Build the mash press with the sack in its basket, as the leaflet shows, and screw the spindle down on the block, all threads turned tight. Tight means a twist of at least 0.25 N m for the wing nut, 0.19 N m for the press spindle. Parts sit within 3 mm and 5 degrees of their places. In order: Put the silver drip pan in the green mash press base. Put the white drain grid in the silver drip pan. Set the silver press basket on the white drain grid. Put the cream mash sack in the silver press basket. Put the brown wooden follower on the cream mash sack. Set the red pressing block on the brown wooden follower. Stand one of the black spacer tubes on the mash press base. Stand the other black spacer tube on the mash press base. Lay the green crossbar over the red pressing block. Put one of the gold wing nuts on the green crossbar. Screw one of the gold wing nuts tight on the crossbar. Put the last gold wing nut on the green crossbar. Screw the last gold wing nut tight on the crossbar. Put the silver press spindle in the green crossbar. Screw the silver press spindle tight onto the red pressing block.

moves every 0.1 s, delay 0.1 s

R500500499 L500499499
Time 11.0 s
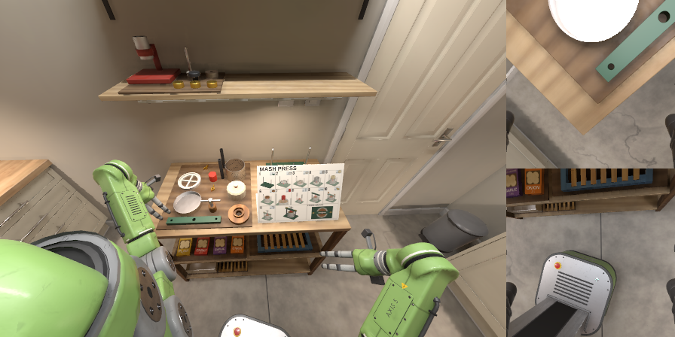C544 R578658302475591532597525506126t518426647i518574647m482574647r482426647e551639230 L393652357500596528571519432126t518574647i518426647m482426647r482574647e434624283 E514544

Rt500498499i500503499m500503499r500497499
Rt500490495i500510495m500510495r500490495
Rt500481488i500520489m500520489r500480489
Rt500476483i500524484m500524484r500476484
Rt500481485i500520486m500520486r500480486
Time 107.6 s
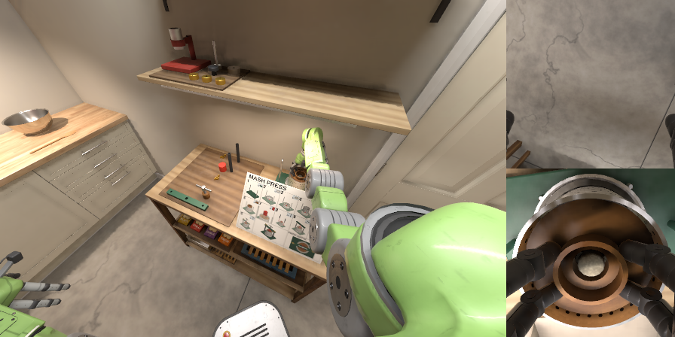C546 R565673407499600500588501452045t519470646i518530646m482531646r482469646e554601331 L339650272484596523597519486126t518574647i518426647m482426647r482574647e415622235 E479546

Rt499494500i500507500m500506500r500494500
Rt499493501i500508501m500507501r500493501
Rt500495501i500508501m500507501r500496501
Rt500498501i500507501m500506501
R501496498
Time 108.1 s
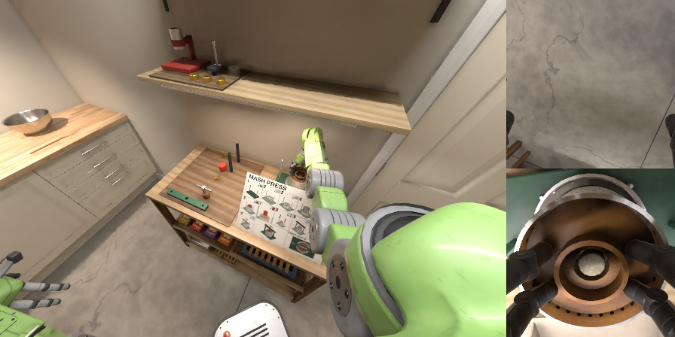C546 R565673407499600500588501452057t518463646i518536646m482536646r482463647e554601331 L339650272484596523597519486126t518574647i518426647m482426647r482574647e415622235 E479546

R501488498
R501478499i500499500m500499500
R500472499i500497500m500498500
R500476498m500497500
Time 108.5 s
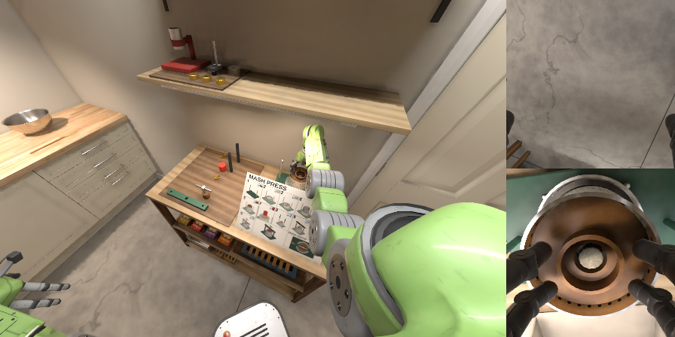C546 R565668407499600500588501452062t518463647i518541647m482540647r482463647e554601330 L339650272484596523597519486126t518574647i518426647m482426647r482574647e415622235 E479546

R500487498
hold
Ri500499500
hold
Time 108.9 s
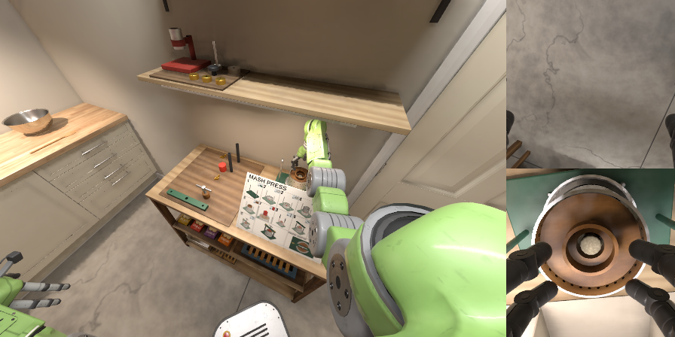C546 R565662407499600500588501452059t518463647i518538647m482537647r482463647e554599331 L339650272484596523597519486126t518574647i518426647m482426647r482574647e415622235 E479546

R496499497503500500500t500502499i500497499m500497499r500503499
R488496492509499500500t500509498i500487498m500487497r500513497
R476492486514498500500t500503500i500497500m500496500r500504500
R463487482518498500500t500500501i500501501m500501501r500498501
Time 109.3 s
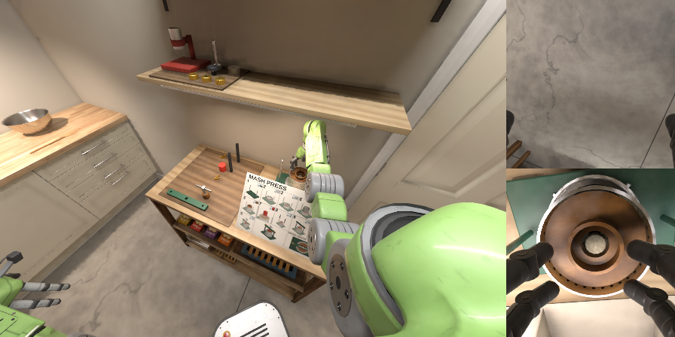C547 R563662406499600506588504452053t518465646i518534646m482534646r482467646e552604325 L339650272484596523597519486126t518574647i518426647m482426647r482574647e415622234 E479546

R454485483520498500500i500505501r500494501
R450486488520498500500t500498500
R453489495519498501500
R465494500516498501500
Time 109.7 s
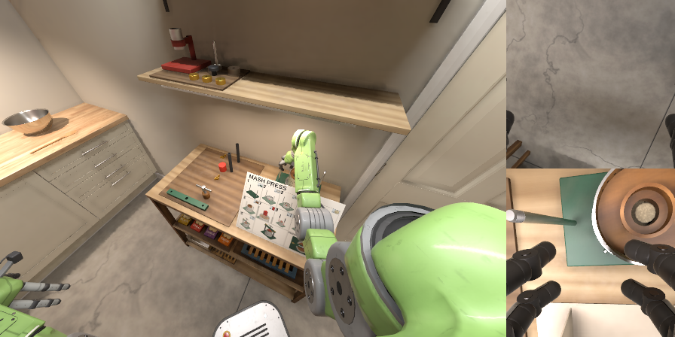C546 R545656401499594534589517458053t518466647i518534647m482534647r482466647e543620306 L339650272484596523597519486126t518574647i518426647m482426647r482574647e415622235 E479546

R479497502511498501500
R492499501505499501500
hold
hold
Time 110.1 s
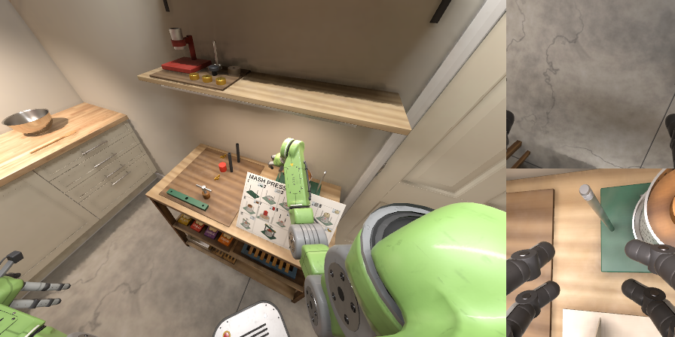C546 R534654402497587549590524463054t518465646i518535647m482534647r482465646e540626298 L339650272484596523597519486126t518574647i518426647m482426647r482574647e416622235 E479546

hold
hold
R500499499
B502503498
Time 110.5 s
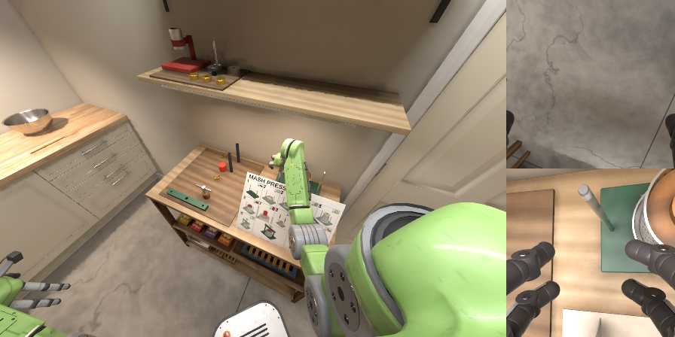C546 R534654402497587550590524463054t518465646i518535647m482534647r482465646e540626298 L339650272484596523597519486126t518574647i518426647m482426647r482574647e415622235 E479546

B505508494
B509515488
B513521483
B518528478
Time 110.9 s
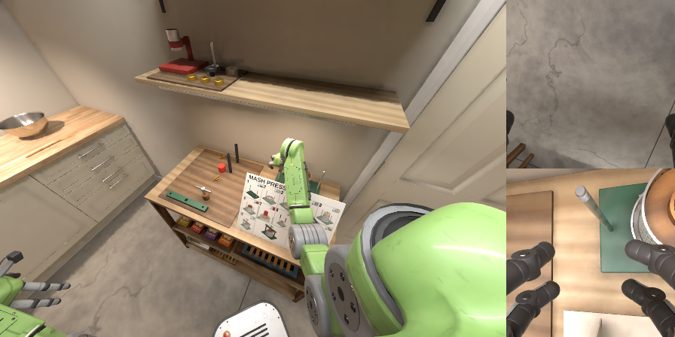C546 R533654402496587550590525464054t518465646i518535647m482534647r482465646e539626299 L339649272484596523597520486126t518574647i518426647m482426647r482574647e415622235 E479546

B522534473
B525539469
B528543465
B531547462
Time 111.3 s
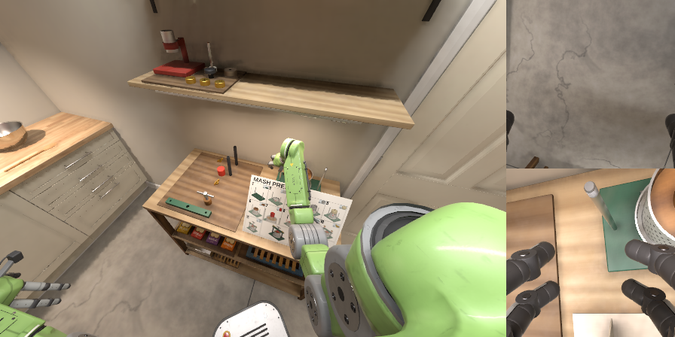C546 R534654402497587550590524464054t518465646i518535647m482534647r482465646e541626299 L339650272484596523597519486126t518574647i518426647m482426647r482574647e418622234 E479546

B534551459
B536554456
B538556454
B539558453
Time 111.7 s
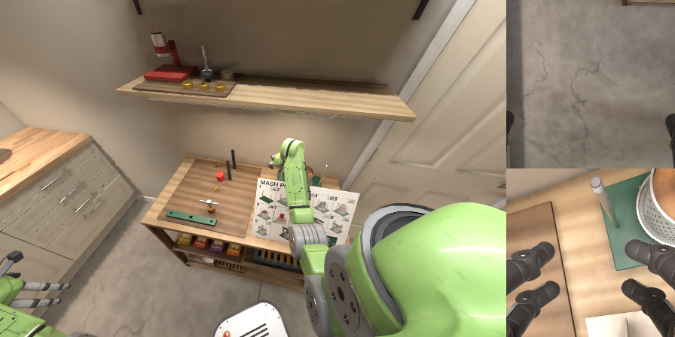C546 R534654402497587550590524464054t518465646i518535647m482534647r482465646e542626299 L339650272484596523597519486126t518574647i518426647m482426647r482574647e418622234 E479546

B539558453
B539557453
B538557453
B537556455
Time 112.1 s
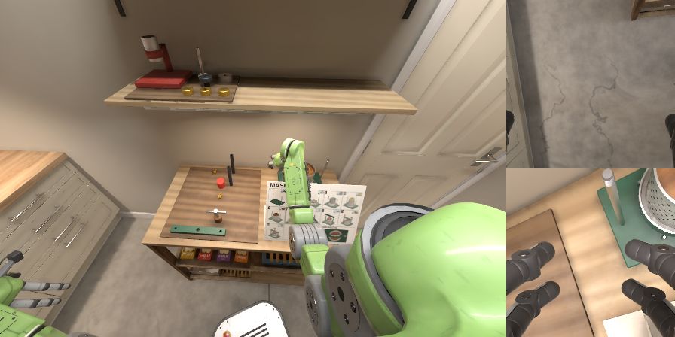C546 R534654402497587550590524464054t518465646i518535647m482534647r482465646e543626299 L340650272484596523597519486126t518574647i518426647m482426647r482574647e419622233 E479546

B535553457
B533550459
B531547462
B528543466
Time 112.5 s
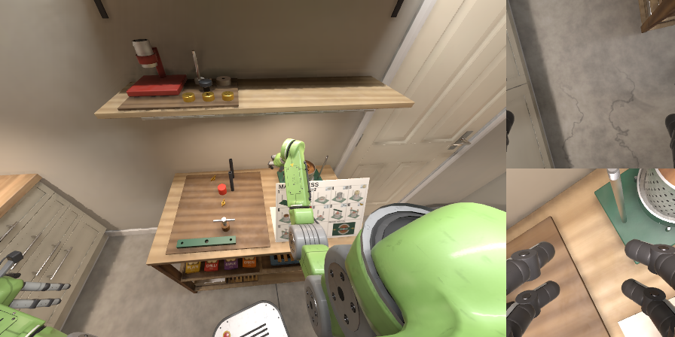C546 R534654402497587550590524463054t518465646i518535647m482534647r482465646e543626298 L340650272484596523597519486126t518574647i518426647m482426647r482574647e419622233 E479546

B525538470
B521533474
B517527478
B513520483
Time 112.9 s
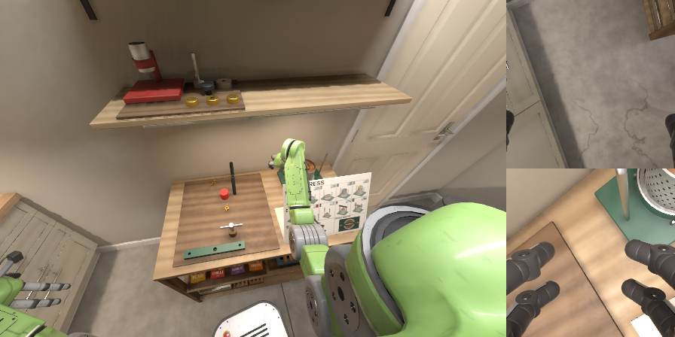C546 R535654401497587550590524463054t518465646i518535647m482534647r482465646e543626298 L340650272485596523597519486126t518574647i518426647m482426647r482574647e419622234 E479546

B509514489
B504507494
hold
hold
